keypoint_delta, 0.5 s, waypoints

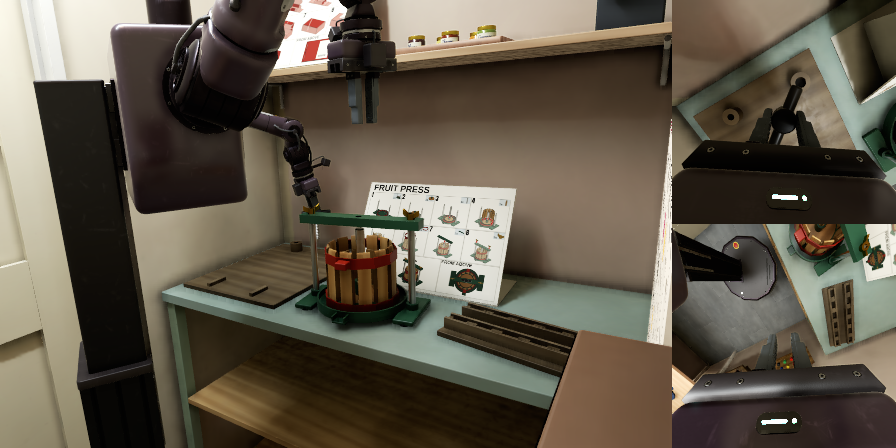R 48 14 831, 0 100 0, 84 0 54, 20. L -82 325 1522, 24 97 10, 37 0 -93, 33. Base. Camera 495, -1 23 97, 100 5 0

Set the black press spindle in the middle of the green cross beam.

R499500499501500501501499501 L538484365489500530514500468 B500500500
